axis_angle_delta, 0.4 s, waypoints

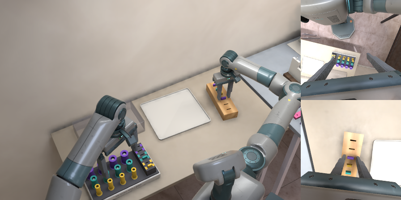R 444 -680 75, 0 0 -100, 55 84 0, 43. L 369 132 488, 0 0 -100, 0 100 0, 128. Base. Camera -198 573 1550, 46 -49 -74, -76 -65 -4

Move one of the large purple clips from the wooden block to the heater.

right position: 0.1 0.0 -1.3; rotation: 0.15 -0.99 -0.03 0.1
left position: 0.0 0.0 0.0
base: 0.0 0.0 0.0
